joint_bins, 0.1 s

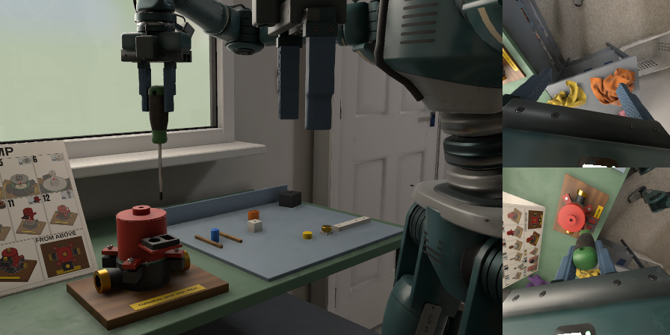R joints 87 33 -76 90 87 -101 -11, 502 -144 353, 1 1 -100, -92 39 -1, 31. L joints 102 72 -90 127 100 -97 56, 345 282 365, 0 0 -100, 0 100 0, 110. Torso joints 493. Base. Camera 451 739 393, -12 -98 -17, -99 13 0

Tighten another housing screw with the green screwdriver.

127 123 127 122 126 130 84 51 128 128 128 128 128 128 128 255 128 128 128 128
